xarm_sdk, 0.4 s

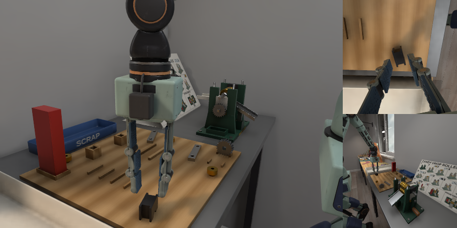R 363 235 79, 0 1 -100, -96 -29 0, 37. Base. Camera 150 548 312, 47 -84 -28, -87 -49 3
arm.set_servo_cartesian([362.8, 235.2, 79.4, 179.8, 0.4, -73.2])
arm.set_gripper_position(225)
base.move(0.0, 0.0, 0.0)

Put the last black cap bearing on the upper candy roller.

arm.set_servo_cartesian([365.4, 232.7, 51.7, 179.8, 0.4, -73.1])
base.move(-0.2, -0.1, 0.0)
